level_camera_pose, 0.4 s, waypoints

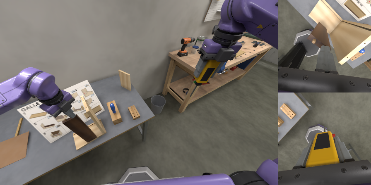R 261 242 325, 0 100 1, 100 0 -5, 46. L -323 415 237, 0 100 2, 41 -2 91, 0. Base. Camera 762, 0 74 67, 100 0 0
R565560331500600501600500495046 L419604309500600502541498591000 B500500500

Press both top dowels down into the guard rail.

R564560332500600501600500495036 L419603309500600500542500591000
